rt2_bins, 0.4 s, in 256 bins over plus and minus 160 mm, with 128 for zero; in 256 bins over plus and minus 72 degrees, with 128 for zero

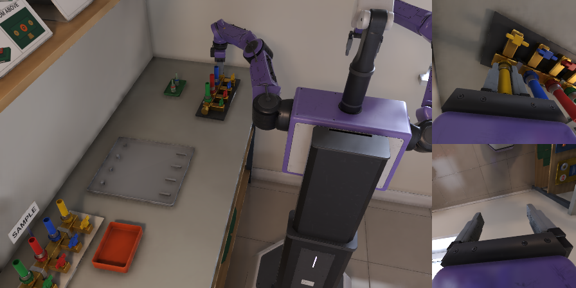R 544 -59 291, 0 0 -100, 0 100 0, 94. L 599 542 87, 0 0 -100, -98 -21 0, 25. Base. Camera -910 156 1046, 71 19 -68, 26 -97 -1

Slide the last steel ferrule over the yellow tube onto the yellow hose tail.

0 128 128 128 128 128 128 0 128 128 127 128 128 128 151 128 128 128
